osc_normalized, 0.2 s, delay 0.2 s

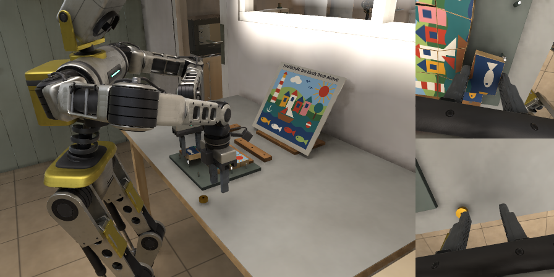R 419 -171 87, 0 0 -100, 56 -83 0, 45. L 309 87 60, 0 0 -100, -87 -50 0, 45. Base. Camera 468 -977 601, -8 90 -42, 100 7 -5

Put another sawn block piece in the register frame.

[0.000, 0.000, 0.000, 0.000, 0.000, 0.000, 0.18, 0.001, 0.005, -0.048, 0.000, 0.000, 0.000, 0.23, 0.000, 0.000, 0.000]
